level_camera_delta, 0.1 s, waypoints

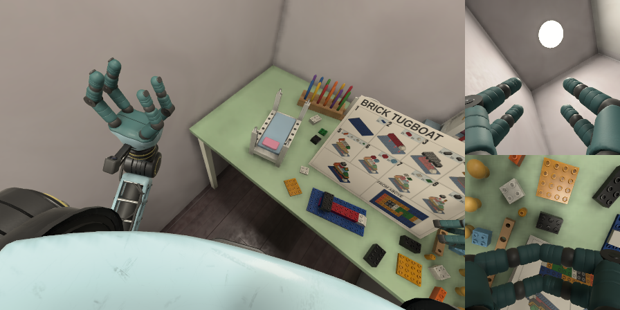R 592 542 54, 1 100 -1, -96 1 27, 0, tips 19 -7 104, 19 3 104, -19 5 104, -19 -5 104. L -149 167 221, 30 -95 7, 93 27 -26, 46, tips 19 31 131, 19 -31 131, -19 -31 131, -19 31 131. Base. Head 14 59. Camera 657, 0 86 51, 100 0 0

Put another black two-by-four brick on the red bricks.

R435568544501501501503t500494503i500506504m500506504r500494503 L501500500500500500501t500501499i500500500m500500500r500500500 B500501500
